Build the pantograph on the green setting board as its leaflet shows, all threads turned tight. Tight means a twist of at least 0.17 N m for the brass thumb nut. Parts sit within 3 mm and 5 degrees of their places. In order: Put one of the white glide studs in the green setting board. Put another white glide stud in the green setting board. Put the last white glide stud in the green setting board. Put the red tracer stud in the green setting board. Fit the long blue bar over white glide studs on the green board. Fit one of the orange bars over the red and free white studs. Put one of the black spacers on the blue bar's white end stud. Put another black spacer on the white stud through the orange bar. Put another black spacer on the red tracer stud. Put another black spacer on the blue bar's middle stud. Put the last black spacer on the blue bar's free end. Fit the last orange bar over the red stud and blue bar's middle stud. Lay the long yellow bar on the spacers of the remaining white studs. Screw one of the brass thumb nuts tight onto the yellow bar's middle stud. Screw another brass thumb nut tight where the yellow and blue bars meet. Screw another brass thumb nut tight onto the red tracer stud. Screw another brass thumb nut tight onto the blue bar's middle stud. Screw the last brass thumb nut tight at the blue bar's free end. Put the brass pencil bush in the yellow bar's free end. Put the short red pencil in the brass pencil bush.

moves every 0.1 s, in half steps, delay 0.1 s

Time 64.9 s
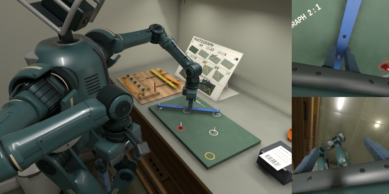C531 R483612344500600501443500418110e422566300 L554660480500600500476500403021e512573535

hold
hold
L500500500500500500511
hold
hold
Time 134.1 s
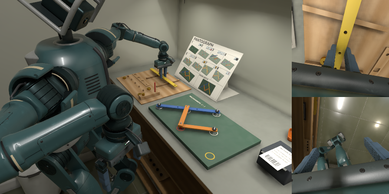C531 R483612344500600501443500418110e422566300 L525659581500600501411501454021e457576566

L524452425500512502500
L532464398500518502500
L536476384500520502500
L539484381500520500500
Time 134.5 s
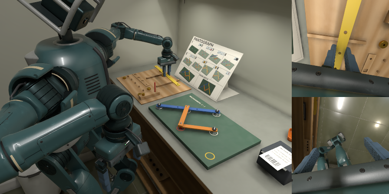C531 R483612344500600501443500418110e422566300 L532649560500600501406500465021e459576566

L539488377500520500500
L539492377500520500500
L539494377498520500500
Re500500502 L539496379498520500500e582494470
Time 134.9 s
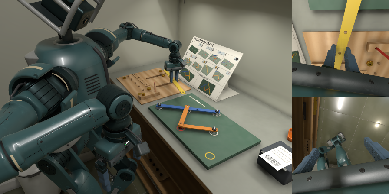C531 R483612344500600500443500418110e422566300 L540648536500600501402500478021e470576564

L539496377500522500500
L541496379500522500500
L539502377498520500500
L542500375498520500500
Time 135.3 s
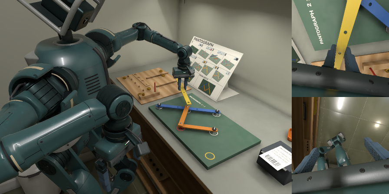C531 R483612344500600500443500418110e422566300 L549647508500600501400500494021e489575556

L541500379500520500500
L539502377500522500500
L539504379498520498500
L541502377498520498500e568500401
